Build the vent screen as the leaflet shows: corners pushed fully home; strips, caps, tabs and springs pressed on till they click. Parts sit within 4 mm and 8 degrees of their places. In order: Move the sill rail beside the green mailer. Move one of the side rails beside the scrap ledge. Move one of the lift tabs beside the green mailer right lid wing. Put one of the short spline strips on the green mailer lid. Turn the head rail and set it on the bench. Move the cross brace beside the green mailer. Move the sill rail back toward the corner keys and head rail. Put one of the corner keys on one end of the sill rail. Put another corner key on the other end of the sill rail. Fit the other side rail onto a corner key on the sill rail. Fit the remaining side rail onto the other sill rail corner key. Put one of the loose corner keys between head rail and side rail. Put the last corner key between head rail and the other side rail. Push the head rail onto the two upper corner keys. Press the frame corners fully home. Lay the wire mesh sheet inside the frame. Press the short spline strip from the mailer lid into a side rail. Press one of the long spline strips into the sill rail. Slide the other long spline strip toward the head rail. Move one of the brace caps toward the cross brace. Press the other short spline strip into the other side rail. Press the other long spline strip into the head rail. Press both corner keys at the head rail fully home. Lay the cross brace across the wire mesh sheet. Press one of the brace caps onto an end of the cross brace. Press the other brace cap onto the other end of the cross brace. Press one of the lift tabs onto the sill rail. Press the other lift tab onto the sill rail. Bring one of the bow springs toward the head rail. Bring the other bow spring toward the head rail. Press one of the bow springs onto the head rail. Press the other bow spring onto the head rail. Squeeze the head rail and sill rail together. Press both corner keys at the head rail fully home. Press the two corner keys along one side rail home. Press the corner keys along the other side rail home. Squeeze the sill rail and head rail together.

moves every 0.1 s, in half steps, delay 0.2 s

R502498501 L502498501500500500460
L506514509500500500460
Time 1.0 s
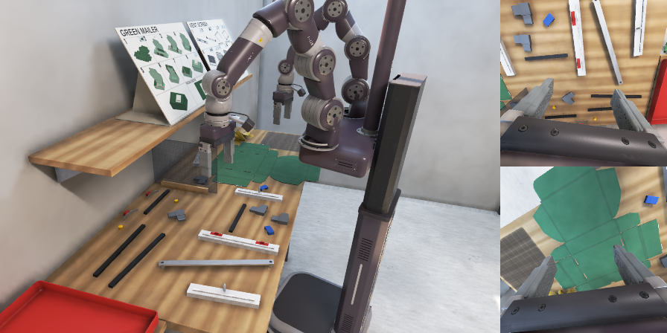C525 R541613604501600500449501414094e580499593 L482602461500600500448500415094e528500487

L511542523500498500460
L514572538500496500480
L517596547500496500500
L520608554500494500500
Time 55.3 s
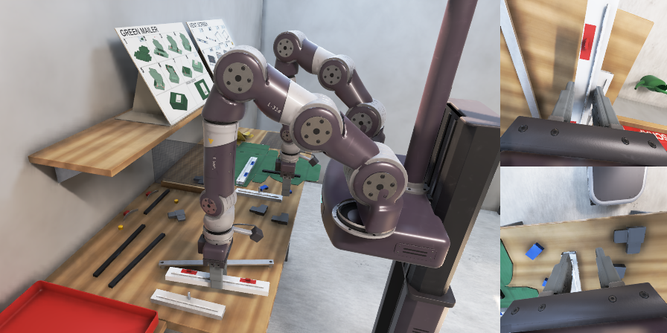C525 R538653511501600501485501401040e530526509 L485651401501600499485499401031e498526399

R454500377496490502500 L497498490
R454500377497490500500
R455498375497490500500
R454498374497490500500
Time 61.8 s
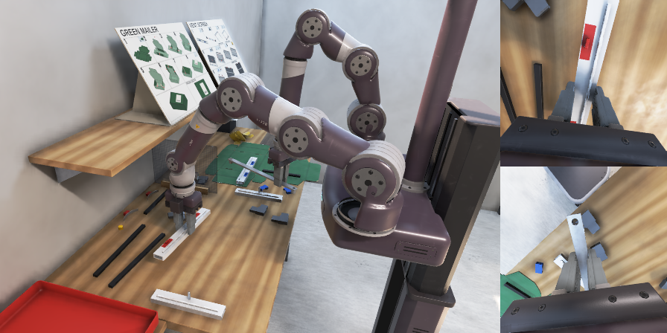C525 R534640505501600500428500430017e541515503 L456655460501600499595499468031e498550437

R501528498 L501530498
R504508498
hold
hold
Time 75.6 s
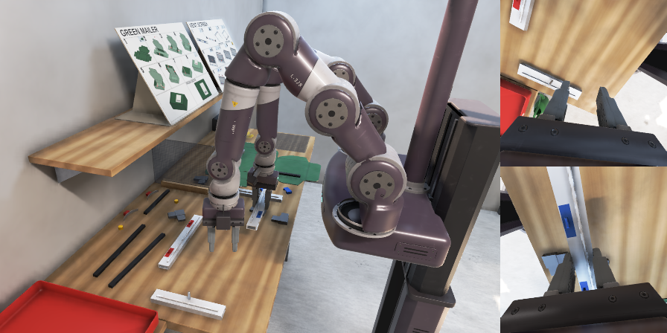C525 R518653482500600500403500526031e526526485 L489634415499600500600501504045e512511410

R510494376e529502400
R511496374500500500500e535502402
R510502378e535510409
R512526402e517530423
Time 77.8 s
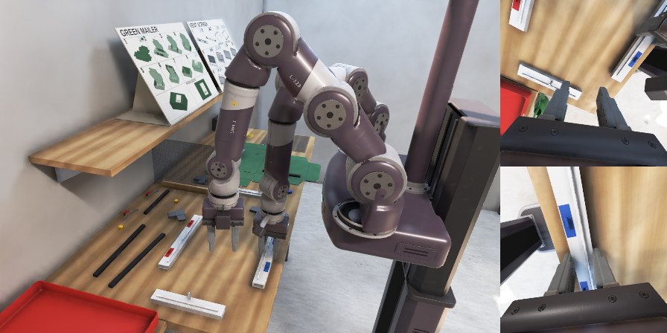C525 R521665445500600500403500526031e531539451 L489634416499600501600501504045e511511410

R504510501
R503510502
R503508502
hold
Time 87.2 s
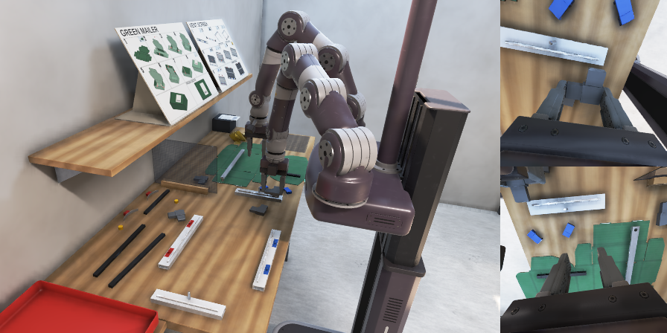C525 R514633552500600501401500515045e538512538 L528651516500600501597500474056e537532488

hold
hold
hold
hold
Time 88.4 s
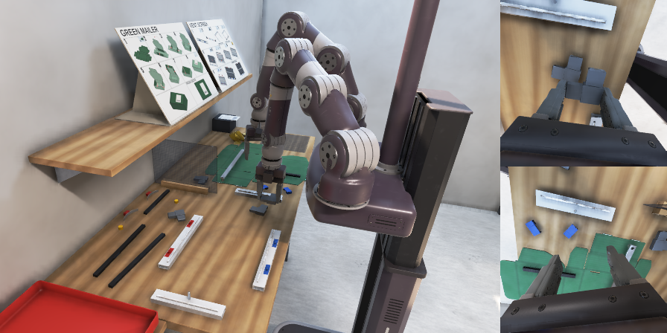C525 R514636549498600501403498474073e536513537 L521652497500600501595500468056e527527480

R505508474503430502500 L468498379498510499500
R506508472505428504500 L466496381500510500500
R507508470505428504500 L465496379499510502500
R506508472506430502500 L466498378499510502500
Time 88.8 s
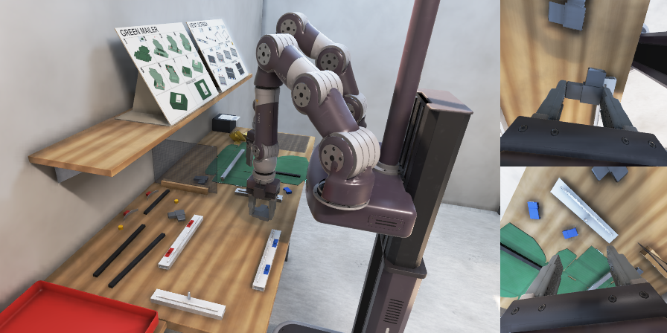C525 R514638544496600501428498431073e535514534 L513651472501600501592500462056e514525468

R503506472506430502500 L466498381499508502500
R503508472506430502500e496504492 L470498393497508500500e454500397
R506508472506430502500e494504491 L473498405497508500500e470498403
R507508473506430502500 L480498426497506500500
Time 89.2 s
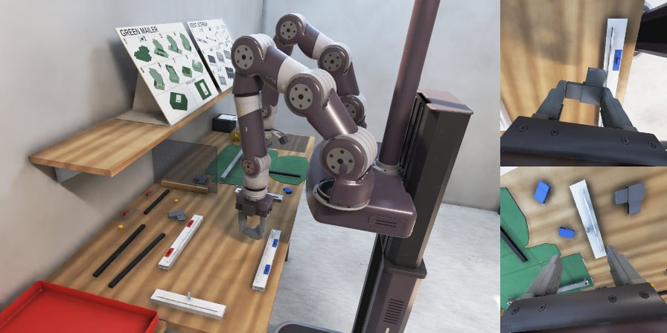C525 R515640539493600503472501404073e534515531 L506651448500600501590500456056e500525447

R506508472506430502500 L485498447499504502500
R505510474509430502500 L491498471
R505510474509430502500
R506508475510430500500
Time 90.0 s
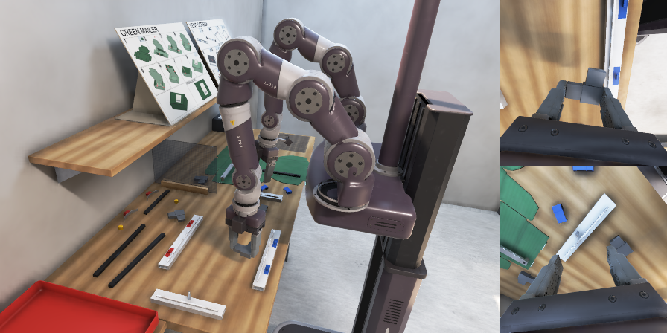C525 R517644528488599505566512426073e531518523 L502651434500600500588500452056e497524434

R505510474512430501500
R505510474513430500500
R506508475513430500500
R506508475513430500500
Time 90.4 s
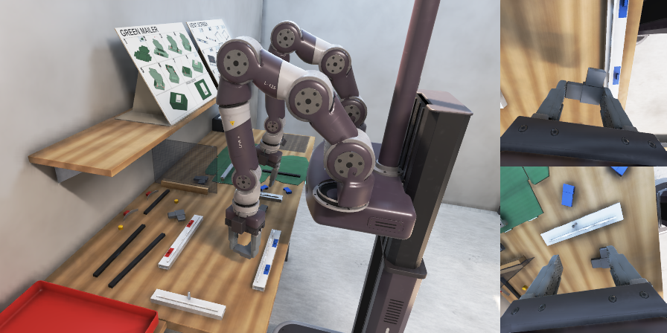C525 R517646522485599506594516469073e528520518 L502651433500600500588500452056e497525434

R506508475514430501500
R505508474516432499500
R505508474516432499500
R506508475516430499500
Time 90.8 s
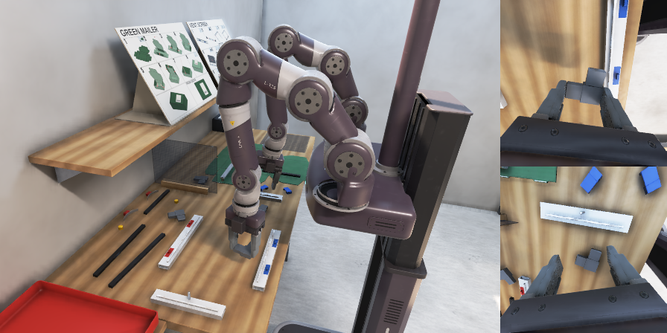C525 R518648517482598507597516519073e526523512 L502651433500600500588500452056e497525434

R506508475516430499500
R506510475517432497500
R503512475517434497500
R502514477516438499500
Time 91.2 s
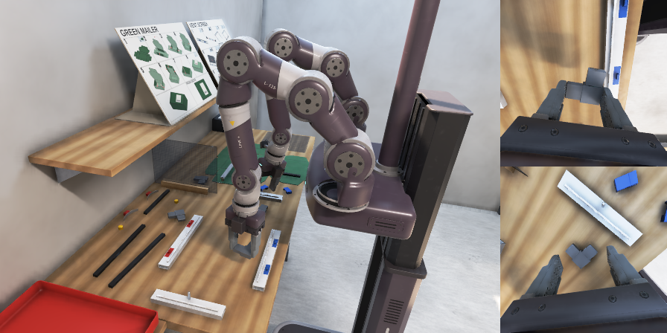C525 R519650512479597509575510565073e524526504 L501651433500600500588500452056e497525434

R504516481513448500500
R505526486507464500500
R503532492503480500500
R504524498
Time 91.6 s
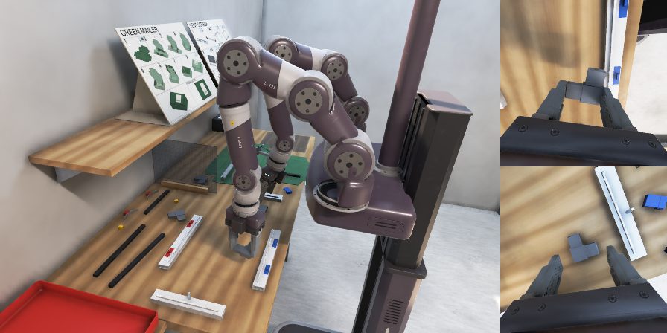C525 R519654507476597510543501590073e521531498 L501651433500600500588500452056e497525434

R503508500500498500500
hold
hold
hold
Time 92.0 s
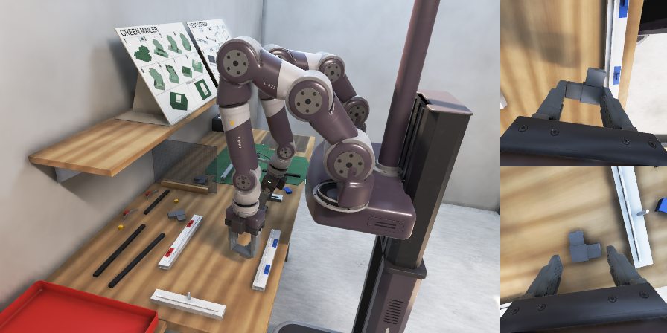C525 R519658507476597510537500593073e519534498 L501651433500600500588500452056e497525434

hold
R500500503 L502498501
R502500504 L502498504
hold
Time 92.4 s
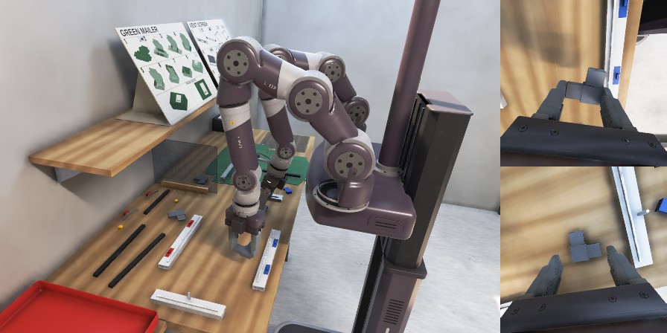C525 R519658507476597509537500593073e519534498 L501651433500600500588500452056e497525434

R502498501
hold
hold
R502518501
R502536504
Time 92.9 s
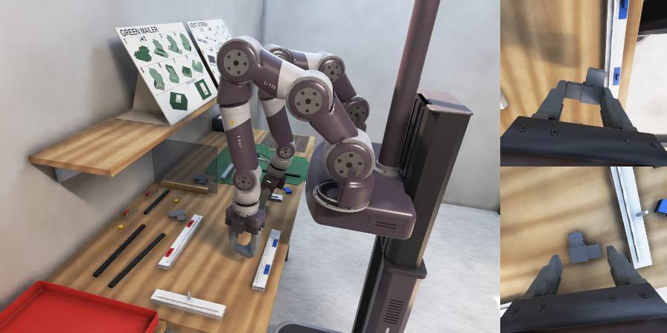C525 R519658507476597509537500593073e519534498 L502651434500600500588500452056e497525435

R501542506502502501500
R502532504
R502518501
hold
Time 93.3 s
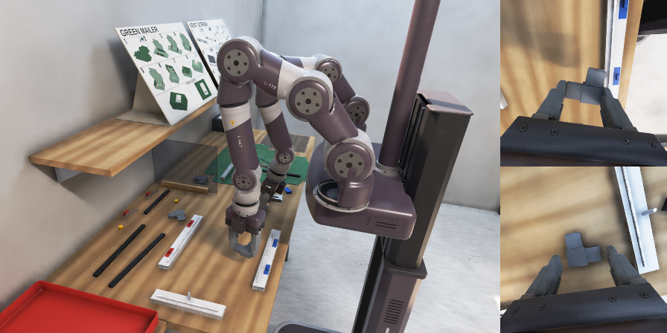C525 R519665508476597510538500592073e516543498 L501651434500600500588500452056e497525435

hold
R502498501500500500460
R502498501500500500460
R502498501500500500460
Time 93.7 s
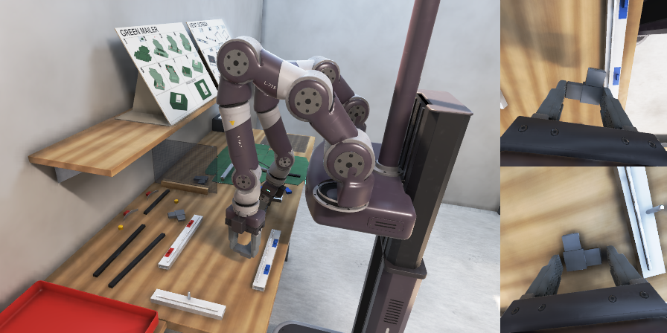C525 R519666508476596510538500592073e516544498 L502651434500600500588500452056e497525435

R503498500500500500490
R503498500500500500490
R503498500500500500490
hold
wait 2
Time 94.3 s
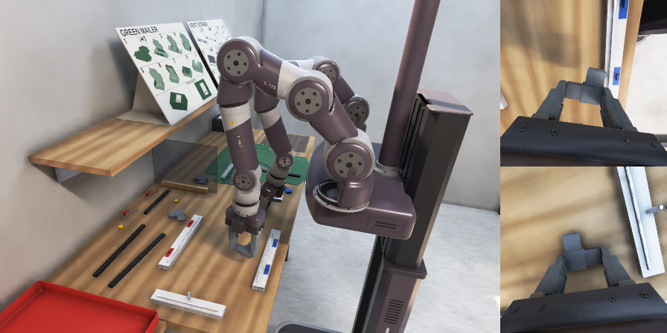C525 R519666508476597510538499592055e516544498 L502651434500600500588500452056e497525435

hold
R502468501
R502436501498506499500
R506426502495526496500
R508438503490548493500
R505458504486562492500
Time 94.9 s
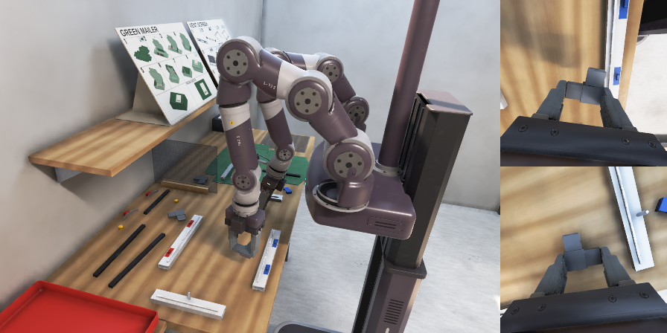C525 R520657508478597511545500589055e520532499 L502651434500600500588500452056e497525435

R505476504484568491500
R508488503487568490500
R506490502487568490500
R506492502486568492500
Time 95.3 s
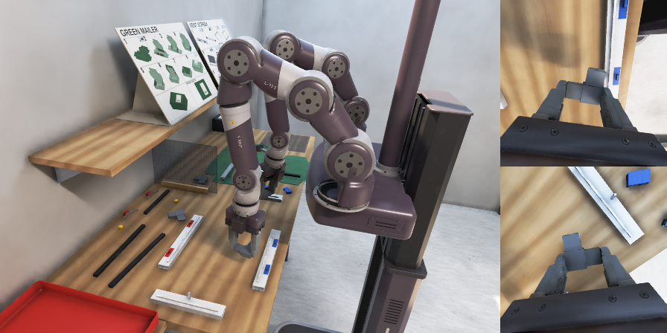C525 R521650509490599509584504555055e524524503 L501651434500600500588500452056e497525435

R506494502488568493500
R506496502489568494500
R506496502491570496500
R505496504492570497500
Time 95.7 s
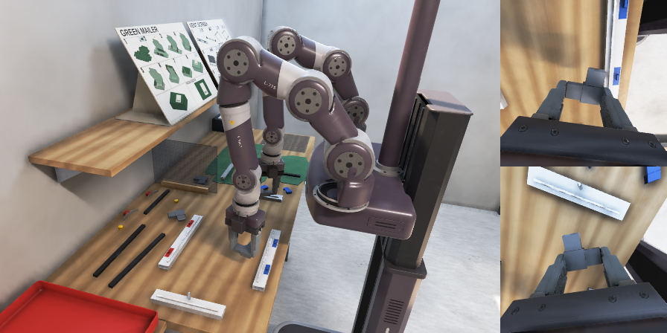C525 R521650509497600504599503514055e527522507 L502651434500600500588500452056e497525435

R505496504494570498500
R505498504496572499500
R503498502497572500500
R503498502498570499500
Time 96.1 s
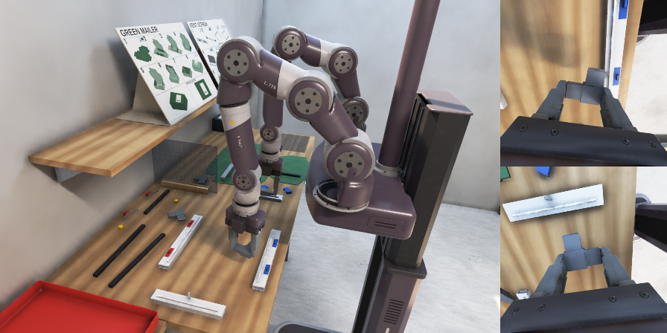C525 R522649510500600501593501464055e531522510 L502651434500600500588500452056e497525435

R503498502498570499500
R504500505500572500500
R504500505500572500500
R505498504500570500500
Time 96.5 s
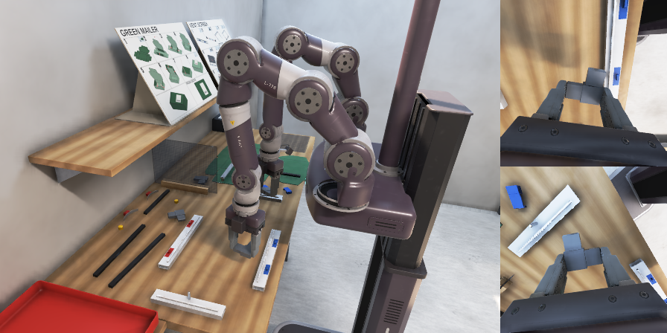C525 R522649510500600500557500418055e531522510 L501651434500600500588500452056e497525435

R503498502499570502500
R502498504499572502500
R502498504500572500500
R504500505498570499500
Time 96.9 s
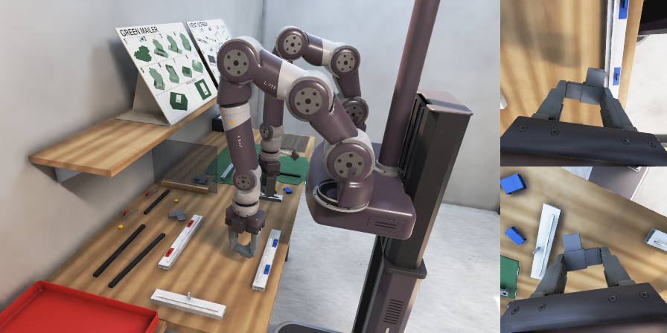C525 R522649511500600500515500401055e532522511 L502651434500600500588500452056e497525435

R505500504498570499500
R503498502497572500500
R505500504497572498500
R503500502494570498500
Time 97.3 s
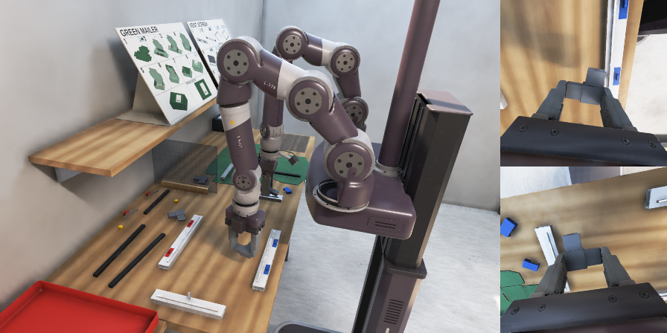C525 R523649512500600499458499409055e532522512 L501651434500600500588500452056e497525435

R503502502492568497500
R502500501491568496500
R503502502489568494500
R503502500486568495500
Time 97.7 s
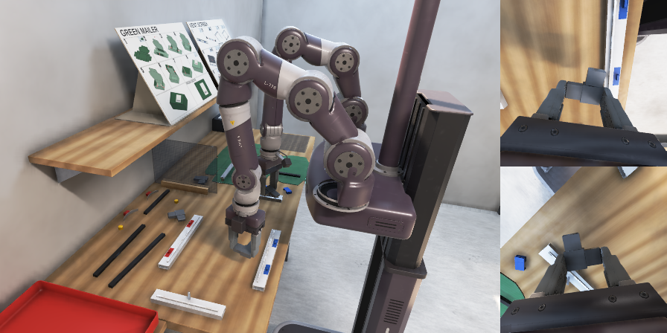C525 R523650512501600494423497436055e531523515 L502651434500600500588500452056e497525435

R503502500485568497500
R502502501485566497500
R502502501485564497500
R503502500486560495500
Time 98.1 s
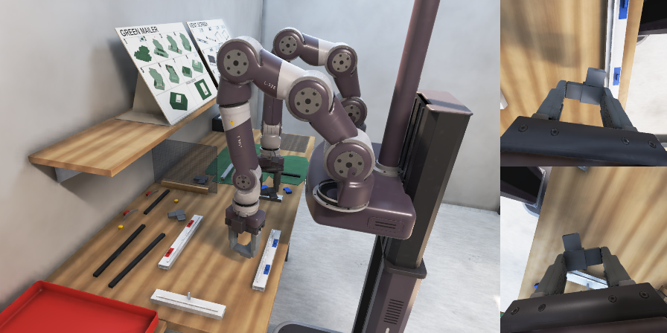C525 R523650512499599484402496480055e531524520 L502651434500600500588500452056e497525435

R500502500488552496500
R500502500490540497500e494506518
R500500500493530500500
R502498501496516499500
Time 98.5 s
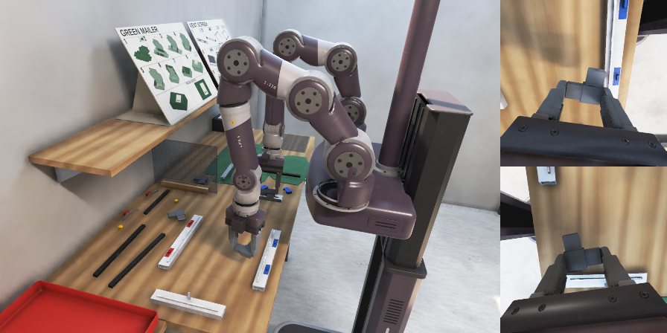C525 R523651512495597476402499518055e532526525 L502651434500600500588500452056e497525435

hold
R503498500
hold
hold
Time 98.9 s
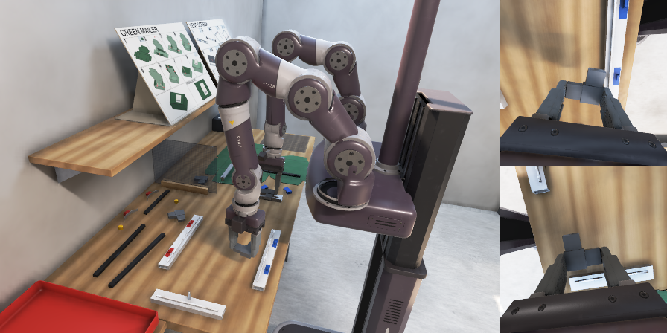C525 R523651512494597475403500525055e532526526 L502651434500600500588500452056e497525435

hold
hold
R504500498
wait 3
B498504500
B492514500
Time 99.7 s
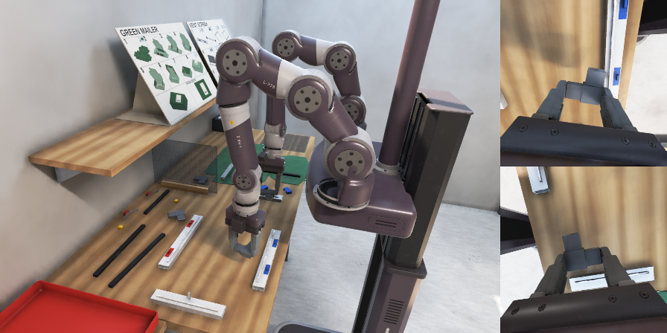C525 R523651512494597475403500525055e532526526 L502651434500600500588500452056e497525435

B484528500
B479539501
B477543501
B480538501
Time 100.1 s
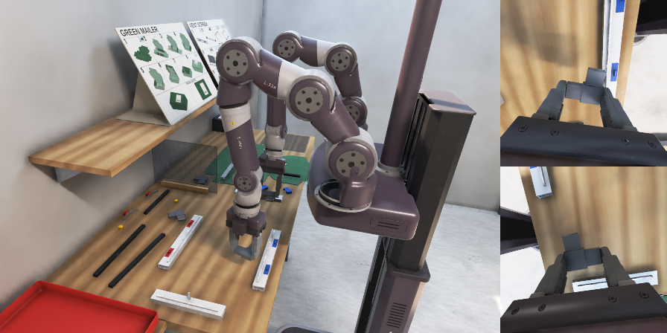C525 R525652505494596474403501525055e535526514 L503651427500600499588500452056e499525424

B486525500
hold
R498502516
hold
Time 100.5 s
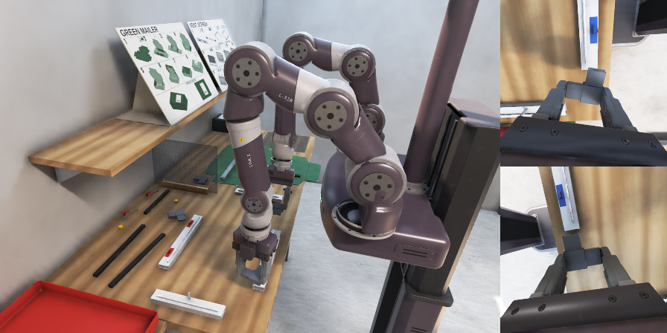C525 R529651487493597476403500525055e537526503 L508651408500600501588501452056e503525412

hold
hold
hold
hold
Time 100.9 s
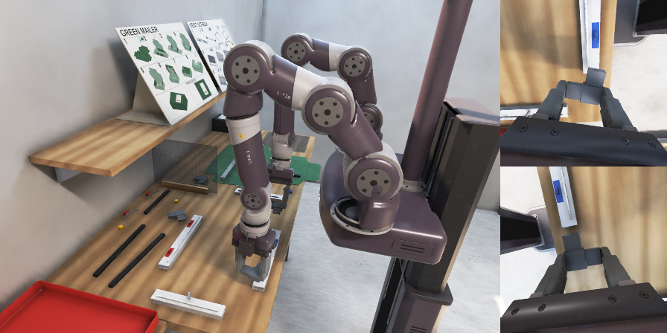C525 R528651490494596474403500525055e537526503 L507651412500600500588500452056e502525412

hold
hold
hold
R488480509503500500500 L503486492500494500500
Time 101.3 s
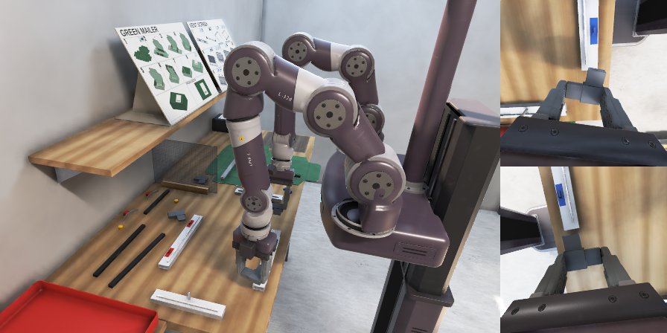C525 R528651489494597475403500525055e537526503 L507651411500600500588500452056e502525412

R472466521508498499500 L503478482500488500500
R442476544514498498500 L501500466500474500500e502502464
R418496561520496497500 L500530456500464500500
R415504561520496497500 L499544467500472500500
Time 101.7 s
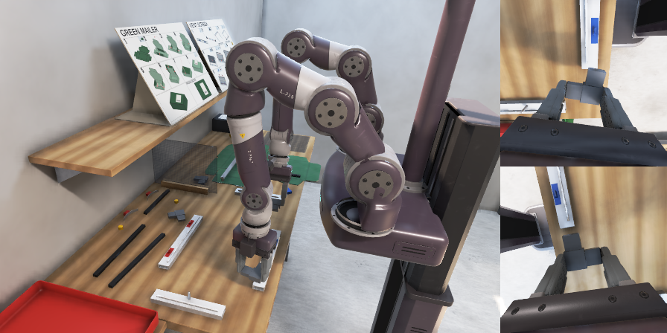C525 R524647492494597478403500524055e534521504 L507649409500600500591501458056e503523408

R425504551516496499500 L499542484498486499500
R436502547514498501500 L500538493497494500500
R438502551516500499500 L505534496499496502500
R432502554520504497500 L507532498
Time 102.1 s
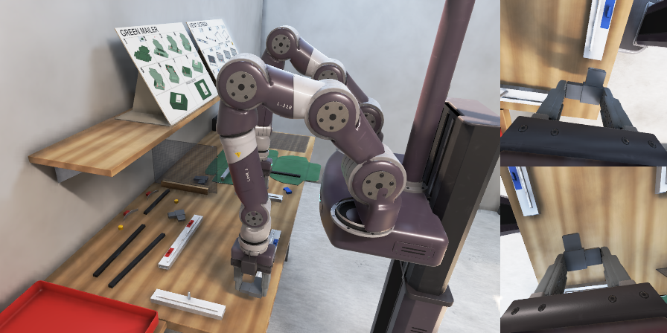C525 R507648504497599489402499521055e525523506 L506658403501600500596499473056e498532403

R427498548518506509500 L503522500
R425488534514506525500
R426480523511504538500
R427476521512502541500
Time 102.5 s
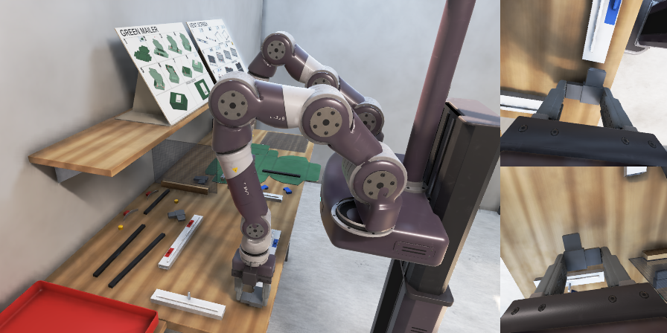C525 R491648515491600502403491524055e523526507 L507664402500600500597500475056e495538403

R429476519512502541500
R429476519510502540500
R430476518509502542500
R437476515507500540500
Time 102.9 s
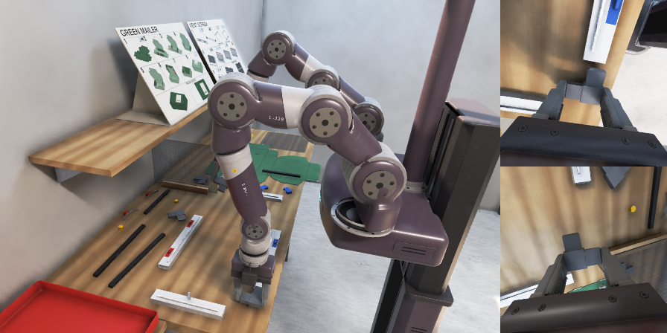C525 R478644518467594509409466524055e523526506 L507663402500600500597500475056e495538403

R488486493501500526500
R553502465490498503500
R600514445483496485500
R617520442479494475500
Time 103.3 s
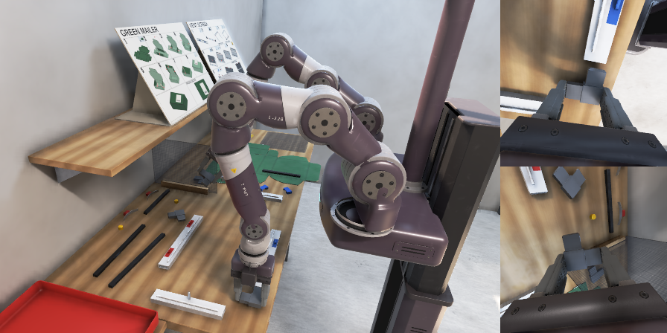C525 R470641519448585511419447523055e523526506 L507663402500600500597500475056e495538403

R622524443480494470500
R622524443478496469500
R621524440478496469500
R621522440478494469500
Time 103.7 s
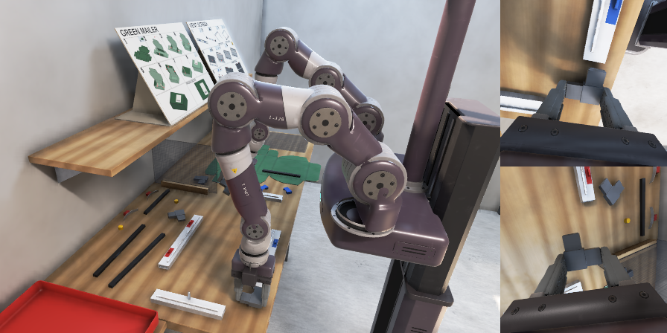C525 R493645507463593498410464526055e526523506 L507663402500600500597500475056e495538403

R623522442480494470500
R623524442480496470500
R602540453482496477500
R571558468487496483500
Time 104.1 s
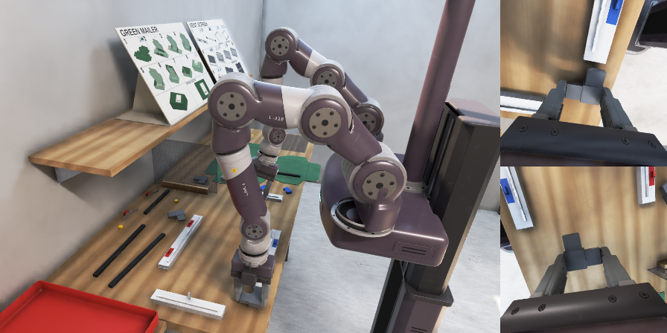C525 R517649495482597483404487527055e524525506 L507663402500600500597500475056e495538403

R539564484493498490500
R518556493
R506536499
hold
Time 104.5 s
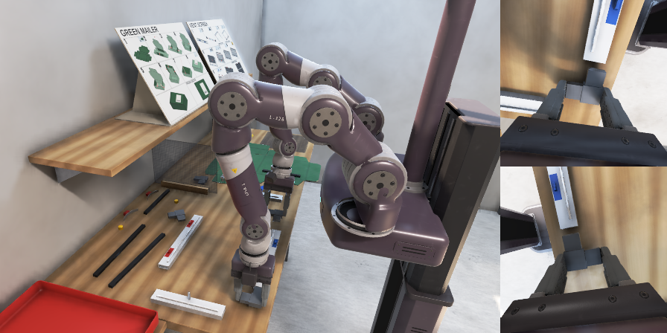C525 R529661489494597475403500525055e517539508 L507663402500600500597500475056e495538403

hold
hold
hold
hold
